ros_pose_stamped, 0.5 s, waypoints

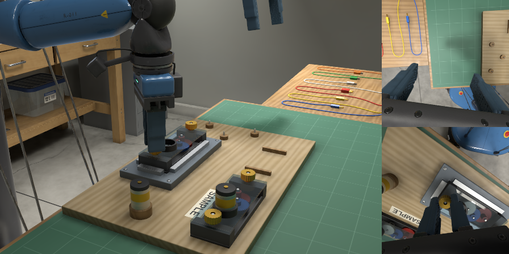R 385 -278 80, 0 0 -100, -36 93 0, 21. L 592 110 230, 19 -11 -98, -59 -80 -3, 94. Base. Camera 501 -938 370, -8 93 -37, 100 8 0
right_pose: {position: {x: 0.3845, y: -0.2781, z: 0.0804}, orientation: {x: 0.181, y: -0.983, z: -0.001, w: 0.001}}
right_gripper: {position: 0.0213}
left_pose: {position: {x: 0.5917, y: 0.1098, z: 0.2301}, orientation: {x: 0.944, y: -0.312, z: 0.106, w: 0.020}}
left_gripper: {position: 0.0940}
base: {forward: 0.0000, left: 0.0000, turn_left: 0.000}

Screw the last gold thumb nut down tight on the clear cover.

right_pose: {position: {x: 0.3847, y: -0.2780, z: 0.0801}, orientation: {x: -0.364, y: -0.932, z: 0.000, w: -0.001}}
right_gripper: {position: 0.0135}
left_pose: {position: {x: 0.5918, y: 0.1098, z: 0.2300}, orientation: {x: 0.944, y: -0.312, z: 0.106, w: 0.020}}
base: {forward: 0.0001, left: 0.0000, turn_left: 0.000}
